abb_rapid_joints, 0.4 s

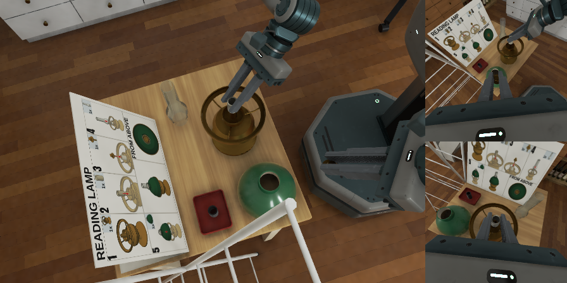R joints 80 20 -68 119 -129 95 64, 630 30 208, 59 26 -76, 41 -91 0, 24. L joints 78 63 -31 136 -82 96 36, 481 264 342, 51 -37 -78, -59 -81 0, 14. Torso joints 555. Camera 681 417 923, 1 -38 -93, -98 16 -8
T_ROB_R: MoveAbsJ [79.9,19.8,-68.3,118.6,-128.5,95.0,64.1], vmax, fine, tool0;
T_ROB_R: g_MoveTo 24.4;
T_ROB_L: MoveAbsJ [78.0,62.8,-31.2,135.9,-81.9,95.9,35.8], vmax, fine, tool0;
T_ROB_L: g_MoveTo 14.4;
Set_torso [554.9];

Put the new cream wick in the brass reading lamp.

T_ROB_R: MoveAbsJ [79.3,20.1,-69.5,118.7,-129.5,94.0,64.6], vmax, fine, tool0;
T_ROB_R: g_MoveTo 18.5;
T_ROB_L: MoveAbsJ [78.2,62.7,-31.2,135.8,-81.9,95.9,35.8], vmax, fine, tool0;
T_ROB_L: g_MoveTo 8.5;
